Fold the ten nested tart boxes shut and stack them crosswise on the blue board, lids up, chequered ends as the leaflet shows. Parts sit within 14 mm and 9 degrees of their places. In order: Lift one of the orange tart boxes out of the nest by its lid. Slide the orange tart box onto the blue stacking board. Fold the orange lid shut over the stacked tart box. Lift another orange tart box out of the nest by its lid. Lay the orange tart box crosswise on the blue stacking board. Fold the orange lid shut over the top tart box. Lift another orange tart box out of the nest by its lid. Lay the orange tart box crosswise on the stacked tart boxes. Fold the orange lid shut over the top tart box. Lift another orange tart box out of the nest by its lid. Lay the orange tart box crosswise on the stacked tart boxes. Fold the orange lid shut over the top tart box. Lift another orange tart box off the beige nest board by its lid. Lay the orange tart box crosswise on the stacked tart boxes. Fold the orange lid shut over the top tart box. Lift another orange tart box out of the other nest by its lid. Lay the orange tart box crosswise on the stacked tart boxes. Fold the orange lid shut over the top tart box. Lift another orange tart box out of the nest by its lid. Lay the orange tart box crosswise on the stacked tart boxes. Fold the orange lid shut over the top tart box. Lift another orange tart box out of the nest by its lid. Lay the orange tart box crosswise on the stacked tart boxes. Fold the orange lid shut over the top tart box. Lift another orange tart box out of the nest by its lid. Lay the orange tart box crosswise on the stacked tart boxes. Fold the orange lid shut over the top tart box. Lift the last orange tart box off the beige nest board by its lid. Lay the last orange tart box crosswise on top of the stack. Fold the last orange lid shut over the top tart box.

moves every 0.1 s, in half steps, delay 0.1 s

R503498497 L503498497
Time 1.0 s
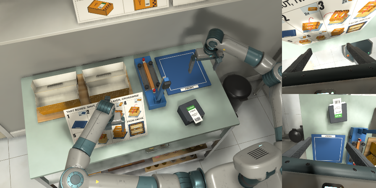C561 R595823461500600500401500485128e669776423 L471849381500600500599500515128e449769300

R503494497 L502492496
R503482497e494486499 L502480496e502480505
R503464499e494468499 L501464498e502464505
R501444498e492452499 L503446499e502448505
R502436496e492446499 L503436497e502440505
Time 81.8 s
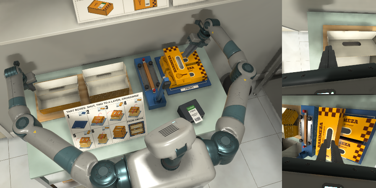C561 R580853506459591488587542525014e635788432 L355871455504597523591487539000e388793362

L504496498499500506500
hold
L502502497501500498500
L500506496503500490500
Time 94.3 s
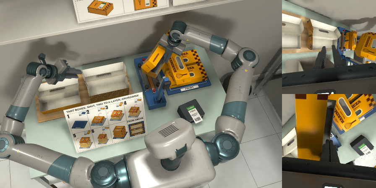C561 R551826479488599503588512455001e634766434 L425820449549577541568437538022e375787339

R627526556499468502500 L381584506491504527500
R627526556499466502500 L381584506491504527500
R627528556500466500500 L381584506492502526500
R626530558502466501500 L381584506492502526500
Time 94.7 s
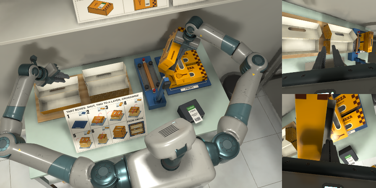C561 R571830488487599499595512472001e643769430 L406834450539585536576448539022e376788341

R622536556502466501500 L380584505492502526500
R621540557502464501500 L380584505492502526500
R618548555502464501500 L380584505491504527500
R613560557502462501500 L380584505491502527500
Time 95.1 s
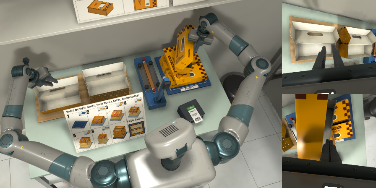C561 R591836498486599497599513491001e646773428 L387848451528591532583461539022e378791345

R602572555503462502500 L381582506494504527500e526514552
R584590550504460500500 L381582506494502527500e530514556
R562598544507462499500 L384578506494502527500
R539594533507468499500 L401566504496502523500
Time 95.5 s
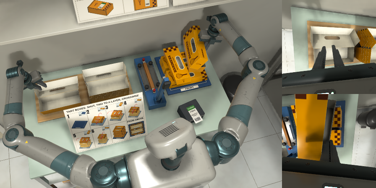C561 R606848507486599495598515512001e642779430 L367862453516595527588474539022e382793353

R519580523507476499500 L422550504496502519500
R507550511506484501500 L453530501
R502524504504492500500
hold
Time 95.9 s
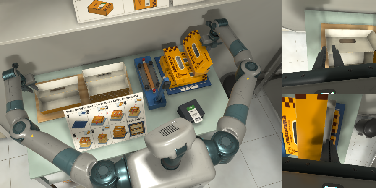C561 R610861512486599496596514525001e639785431 L355871453508597525591483538022e386795359

L499498497
hold
hold
hold
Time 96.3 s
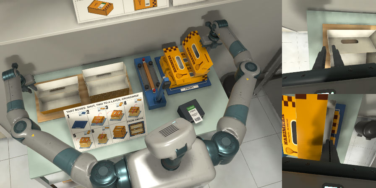C561 R610861512486599496595514526001e639785431 L354871453507597525591484538022e386795359

hold
R498498496
hold
hold
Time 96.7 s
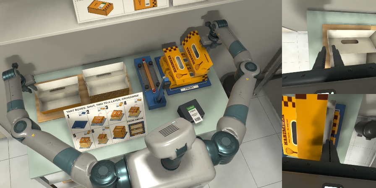C561 R610861512486599496595514526001e639785431 L355871453507597525591484538022e386795359

hold
hold
R495518497 L503510502508500502500
R489538499 L504524505511498504500
R488548498 L504534505511498504500
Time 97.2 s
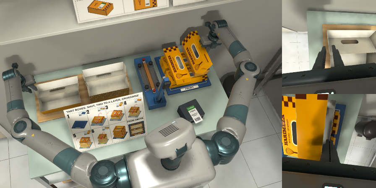C561 R609863512486599496595514526001e638786431 L355872454506596527591483538022e385796357

R490544497 L502534505
R495530497 L502524505504500500500
R499516497502498501513 L503512502503500499478
R505504498
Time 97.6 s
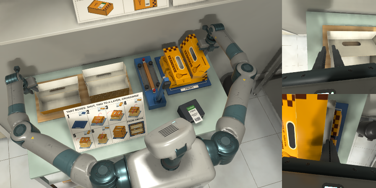C561 R607870512486599496596514526001e636789432 L355877455505595531591483538017e386799357

R510500499
hold
hold
R502492497502500508500
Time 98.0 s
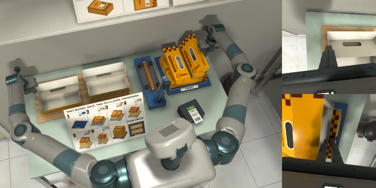C561 R609870512486599497595514527014e636789432 L355877455505595531591483538000e385799356

R504482498506500515500 L501494498501500498500
R506470497509498526500 L501484498
R509458500512498532500 L502468497
R515442513515496538500 L505446498
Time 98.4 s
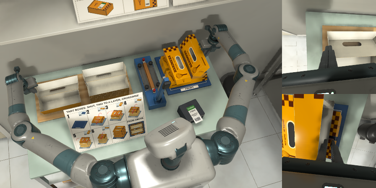C561 R609868512478597499593522528014e642789429 L355877455506595531591482538000e385799356

R520424525514496540500 L508430498
R519404527513498535500 L511436501
R510388522509498526500 L510452499
R491380508 L507472499
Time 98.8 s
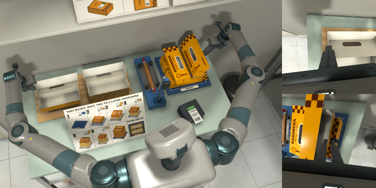C561 R612856516458591505587538532014e646787427 L356867455505595532591482538000e383795354

R471384495503500506500 L504486498
R436414480
R408448471
R388480466e500492500
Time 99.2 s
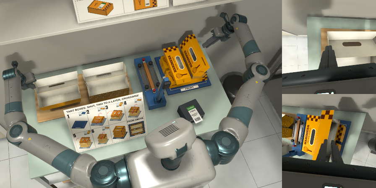C561 R606839516454589507585541533014e649781426 L356865456505595531591482538000e383794354

R386498465
R402510470
R430520477
R475526488
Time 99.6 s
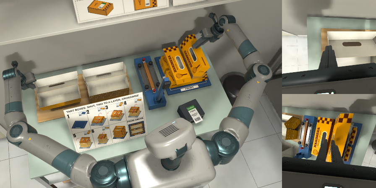C561 R589839511455589507585541532014e649781426 L356865456506595531591482538000e383794354

R516528500
R545532510
R558538512
R558546512
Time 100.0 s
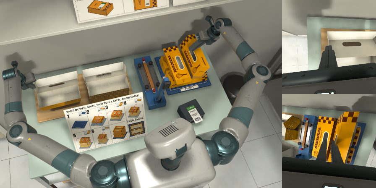C561 R590844511454589507585541532014e649784425 L356865456506595531591482538000e383794354

R553554512
R545560510
R537564507
R528562504
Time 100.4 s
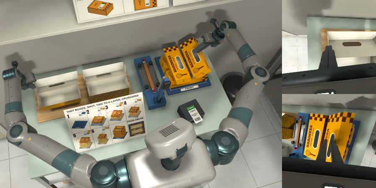C561 R599852514454588507585542532014e648788425 L356865456506595531591482538000e383794354

R518554501
R510544499
R505534498
hold
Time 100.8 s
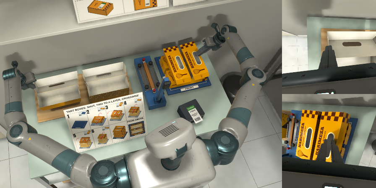C561 R601861515454588507585542533014e647792426 L356865456506595531591482538000e383794354

hold
R507490499
R513474501
R520456502
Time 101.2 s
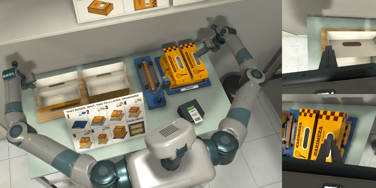C561 R602863515454589507585541533014e647792426 L356865456506595531591482538000e383794354

R524442502
R524442502
R520450502
R512468500
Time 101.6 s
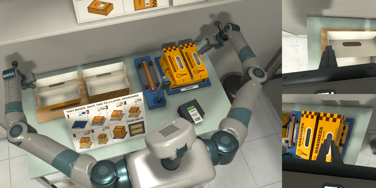C561 R606855516454589507585541532014e648788426 L356865456506595531591482538000e383794354

hold
hold
R501496498
hold
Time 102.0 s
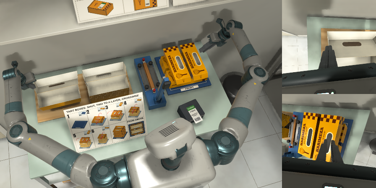C561 R607852516454589507585541533014e648787426 L356865456506595531591482538000e383794354

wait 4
L499496497
Le506494513
hold
hold
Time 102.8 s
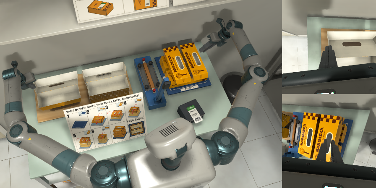C561 R607852516454589507585541533014e648787426 L356865456506595531591482538000e383793354

hold
hold
R486486485499506497520 L501474494501500498500
R467474472498514496500 L502446492
R442454453498526495500 L507408483500498496500
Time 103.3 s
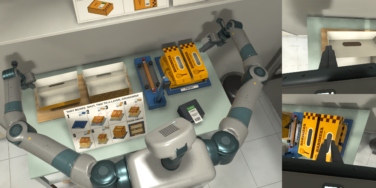C561 R606851515455589507586541531031e650786425 L356863456506595531591482538000e382792354

R424440436497534494500 L516384477499496493500
R411432426496540491500 L536372472499494493500
R405428423495542493500 L559376476499492493500e482452471
R403428424493542492500 L585390484500492496500e484458475
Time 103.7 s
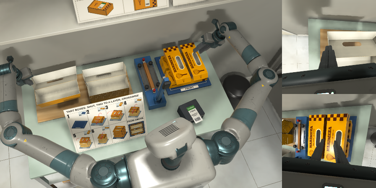C561 R594842506461591514592537514034e658781419 L359845453508594532589479540000e379785348

R405428425492544493500 L606406491500492496500e490466485
R403426424492544493500e482452515 L623424498499492497500e497472501
R404426422492544493500 L631436503
R405426421491544492500 L638448507498494499500
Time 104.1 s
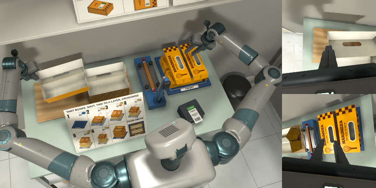C561 R578831494470593519594533490034e657773420 L376831452507594532587478545000e377779345

R405430421490544494500 L642456509499494502500
R400432420490542494500 L643462512499494502500
R398436421490542497500 L643466515499494502500e524486551
R396440420490542497500 L643468515499494502500e529484558
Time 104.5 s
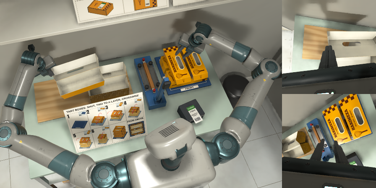C561 R562820482478595521590528466034e649766426 L398824454505595532585479548000e379778351

R393446421489542496500 L643468515499494502500e537482569
R390452422489542496500 L644468513499494502500e540484571
R386458421489542496500 L644470513499494502500e548486578
R381468421489540499500 L643468515499494502500e555482582
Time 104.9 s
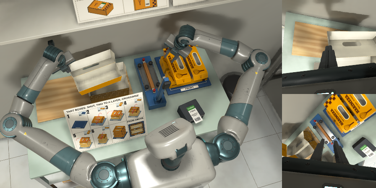C561 R545811469485597520579524444034e633758433 L421819457502595532584481551000e385774361

R380474423489540499500 L643468515499494502500e559480582
R378484424489538499500 L642468514
R377490425491538500500e364468524 L638468512501496503500
R376498427490536501500 L619474510
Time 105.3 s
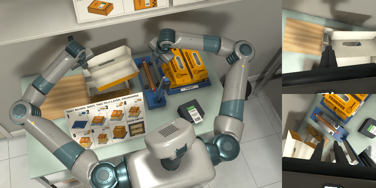C561 R525807457491598517565519427034e612752438 L444814460500595532582482554000e395771374

R379504429490536501500 L595478508502496501500
R396506441492530502500 L560486504500498500500
R416506453495524502500
R449504469
